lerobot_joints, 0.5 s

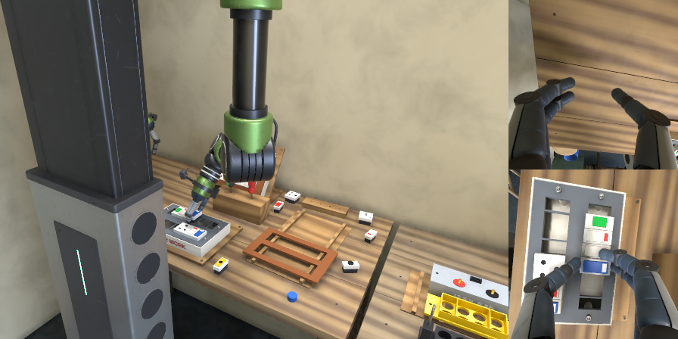R joints -42 -9 87 33 -99 20, 251 64 71, 3 41 -91, 97 19 12, 31, tips 0 -25 145, 12 16 144, -12 30 147. L joints 40 20 63 33 -105 58, 471 471 122, 0 0 -100, 9 -100 0, 53, tips 0 36 146, 12 -34 146, -12 -35 147. Torso joints 825. Base. Camera -527 -574 676, 80 44 -41, 49 -87 3
{"right_j1.pos": -41.6, "right_j2.pos": -8.6, "right_j3.pos": 86.7, "right_j4.pos": 33.3, "right_j5.pos": -98.7, "right_j6.pos": 19.7, "right_grip.pos": 25, "right_thumb_x.pos": 0.0, "right_thumb_y.pos": -25.0, "right_thumb_z.pos": 145.2, "right_index_x.pos": 11.5, "right_index_y.pos": 16.1, "right_index_z.pos": 144.0, "right_middle_x.pos": -11.5, "right_middle_y.pos": 29.8, "right_middle_z.pos": 146.8, "left_j1.pos": 39.8, "left_j2.pos": 20.0, "left_j3.pos": 62.7, "left_j4.pos": 33.3, "left_j5.pos": -105.3, "left_j6.pos": 57.7, "left_grip.pos": 42, "left_thumb_x.pos": 0.0, "left_thumb_y.pos": 35.8, "left_thumb_z.pos": 145.7, "left_index_x.pos": 11.5, "left_index_y.pos": -34.0, "left_index_z.pos": 146.3, "left_middle_x.pos": -11.5, "left_middle_y.pos": -35.1, "left_middle_z.pos": 146.9, "t1.pos": 825.0, "forward.pos": 0.0, "left.pos": 0.0, "turn_left.pos": 0.0}

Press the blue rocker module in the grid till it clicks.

{"right_j1.pos": -41.9, "right_j2.pos": -9.7, "right_j3.pos": 91.6, "right_j4.pos": 33.3, "right_j5.pos": -101.7, "right_j6.pos": 22.2, "right_grip.pos": 33, "right_thumb_x.pos": 0.0, "right_thumb_y.pos": -30.7, "right_thumb_z.pos": 145.3, "right_index_x.pos": 11.5, "right_index_y.pos": 21.8, "right_index_z.pos": 144.0, "right_middle_x.pos": -11.5, "right_middle_y.pos": 36.0, "right_middle_z.pos": 146.9, "left_j1.pos": 39.8, "left_j2.pos": 20.0, "left_j3.pos": 62.8, "left_j4.pos": 33.3, "left_j5.pos": -105.4, "left_j6.pos": 57.8, "left_grip.pos": 42, "left_thumb_x.pos": 0.0, "left_thumb_y.pos": 36.0, "left_thumb_z.pos": 145.8, "left_index_x.pos": 11.5, "left_index_y.pos": -34.3, "left_index_z.pos": 146.3, "left_middle_x.pos": -11.5, "left_middle_y.pos": -35.5, "left_middle_z.pos": 146.8, "t1.pos": 824.8, "forward.pos": -0.1, "left.pos": 0.0, "turn_left.pos": 0.0}
